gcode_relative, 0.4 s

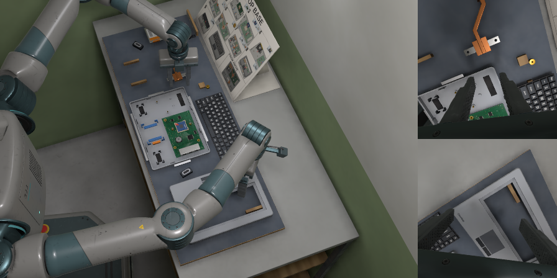R 746 51 971, 0 0 -100, -45 -89 0, 128. L 559 462 922, -2 -1 -100, 100 -1 -2, 48. Base. Camera 525 -632 2510, 6 47 -88, 99 -11 1

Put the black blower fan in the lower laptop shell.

T2 G91 G1 X8.6 Y73.8 Z-0.4 A0.1 B-0.2 C30.7 S58.8
